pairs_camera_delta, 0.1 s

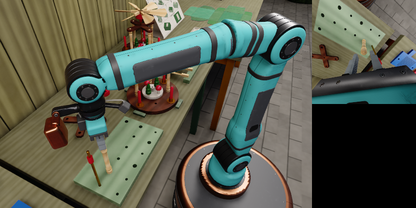R -165 109 669, 0 73 68, 33 65 -69, 35. Camera 742, 0 -73 -68

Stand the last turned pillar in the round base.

position x=+0 y=+5 z=+5
